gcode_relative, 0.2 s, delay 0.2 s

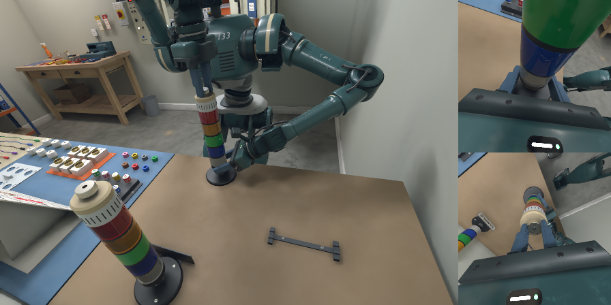R 391 107 313, -1 1 -100, -98 20 1, 25. L 390 108 53, 14 -85 -51, -99 -16 -1, 55. Base. Camera 857 391 500, -71 -37 -60, -37 92 -13

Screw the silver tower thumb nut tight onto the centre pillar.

T1 G91 G1 X-0.5 Y-0.4 Z-0.9 A0.0 B-0.2 C-0.2 S50.2
T2 G91 G1 X0.0 Y0.0 Z0.0 A0.0 B0.0 C0.0 S80.4
